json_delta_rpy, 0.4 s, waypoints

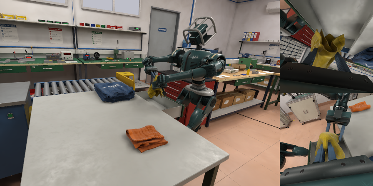R 418 -72 974, 0 84 -54, 100 0 0, 11. L 451 14 909, -43 -72 -54, 89 -43 -15, 59. Base. Camera 1205 970 1274, -49 -81 -33, -86 50 6

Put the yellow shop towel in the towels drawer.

{"right": {"position": {"x": -0.2, "y": 0.0, "z": 0.1}, "rotation": {"roll": 0.0, "pitch": 0.1, "yaw": 0.2}, "grip": 0.05}, "left": {"position": {"x": 0.4, "y": -5.6, "z": 1.8}, "rotation": {"roll": -0.2, "pitch": -0.4, "yaw": 0.0}, "grip": 0.30}, "base": {"forward": -0.1, "left": 0.2, "turn_left": 0.0}}
